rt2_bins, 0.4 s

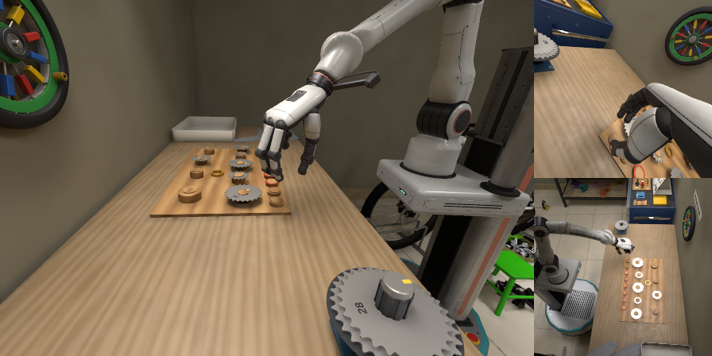R 565 273 115, 0 1 -100, 86 52 1, 52, tips 22 29 176, 34 103 178, 9 103 178, -15 57 94, -30 56 84. Base. Camera 611 808 319, 1 -92 -39, -100 -3 3

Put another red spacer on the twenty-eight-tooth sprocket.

0 150 49 112 128 128 135 157 128 128 128 128 128 128 128 128 128 128 128 128 128 128 128 128 128 128
